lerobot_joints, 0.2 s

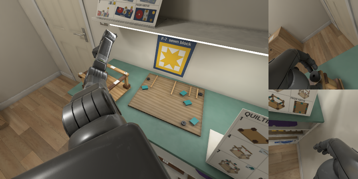R joints 119 101 -112 137 -105 83 -133, 277 -375 204, -25 4 -97, 95 -16 -26, 96, tips 15 -12 123, 21 106 124, 4 106 125, -13 107 122, -28 104 102. L joints 12 63 41 55 -6 -95 65, 157 864 171, -4 6 -100, 61 -79 -7, 32, tips 15 -23 124, 23 -70 125, 7 -70 125, -10 -40 65, -22 -39 57. Torso joints 364. Base. Head 62 46. Camera 29 73 618, 32 61 -72, 88 -47 0
{"right_j1.pos": 118.7, "right_j2.pos": 101.2, "right_j3.pos": -112.1, "right_j4.pos": 137.3, "right_j5.pos": -105.3, "right_j6.pos": 82.7, "right_j7.pos": -133.2, "right_grip.pos": 100, "right_thumb_x.pos": 15.0, "right_thumb_y.pos": -12.1, "right_thumb_z.pos": 123.1, "right_index_x.pos": 21.1, "right_index_y.pos": 105.7, "right_index_z.pos": 124.2, "right_middle_x.pos": 4.0, "right_middle_y.pos": 106.3, "right_middle_z.pos": 125.3, "right_ring_x.pos": -12.5, "right_ring_y.pos": 106.7, "right_ring_z.pos": 121.6, "right_little_x.pos": -28.1, "right_little_y.pos": 104.4, "right_little_z.pos": 102.2, "left_j1.pos": 11.6, "left_j2.pos": 62.7, "left_j3.pos": 41.4, "left_j4.pos": 55.2, "left_j5.pos": -5.5, "left_j6.pos": -94.8, "left_j7.pos": 65.3, "left_grip.pos": 33, "left_thumb_x.pos": 15.5, "left_thumb_y.pos": -23.1, "left_thumb_z.pos": 124.3, "left_index_x.pos": 23.3, "left_index_y.pos": -69.8, "left_index_z.pos": 124.9, "left_middle_x.pos": 6.7, "left_middle_y.pos": -70.5, "left_middle_z.pos": 125.0, "left_ring_x.pos": -9.5, "left_ring_y.pos": -40.2, "left_ring_z.pos": 64.9, "left_little_x.pos": -21.6, "left_little_y.pos": -39.2, "left_little_z.pos": 57.2, "t1.pos": 364.2, "forward.pos": 0.0, "left.pos": 0.0, "turn_left.pos": 0.0, "pan.pos": 62.0, "tilt.pos": 45.8}

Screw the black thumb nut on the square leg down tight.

{"right_j1.pos": 118.7, "right_j2.pos": 101.3, "right_j3.pos": -112.0, "right_j4.pos": 137.3, "right_j5.pos": -105.2, "right_j6.pos": 82.7, "right_j7.pos": -133.3, "right_grip.pos": 100, "right_thumb_x.pos": 14.9, "right_thumb_y.pos": -12.0, "right_thumb_z.pos": 123.1, "right_index_x.pos": 21.1, "right_index_y.pos": 105.6, "right_index_z.pos": 124.3, "right_middle_x.pos": 3.9, "right_middle_y.pos": 106.3, "right_middle_z.pos": 125.3, "right_ring_x.pos": -12.6, "right_ring_y.pos": 106.7, "right_ring_z.pos": 121.6, "right_little_x.pos": -28.2, "right_little_y.pos": 104.3, "right_little_z.pos": 102.2, "left_j1.pos": 20.6, "left_j2.pos": 64.9, "left_j3.pos": 33.2, "left_j4.pos": 47.2, "left_j5.pos": -8.1, "left_j6.pos": -97.4, "left_j7.pos": 73.6, "left_grip.pos": 33, "left_thumb_x.pos": 15.6, "left_thumb_y.pos": -22.7, "left_thumb_z.pos": 124.3, "left_index_x.pos": 23.8, "left_index_y.pos": -69.5, "left_index_z.pos": 124.9, "left_middle_x.pos": 6.7, "left_middle_y.pos": -70.6, "left_middle_z.pos": 124.9, "left_ring_x.pos": -9.5, "left_ring_y.pos": -40.3, "left_ring_z.pos": 65.0, "left_little_x.pos": -21.5, "left_little_y.pos": -39.1, "left_little_z.pos": 59.2, "t1.pos": 364.2, "forward.pos": -0.1, "left.pos": 0.1, "turn_left.pos": 0.0, "pan.pos": 62.0, "tilt.pos": 45.8}
